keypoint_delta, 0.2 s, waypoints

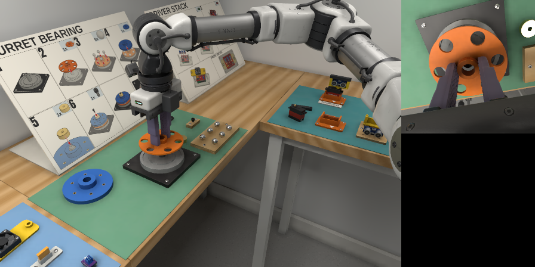R -90 378 588, 0 100 1, 53 0 85, 27. Base. Camera 453, 0 53 85, 100 0 0

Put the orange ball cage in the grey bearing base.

R500508500514500523486500477 B500500500
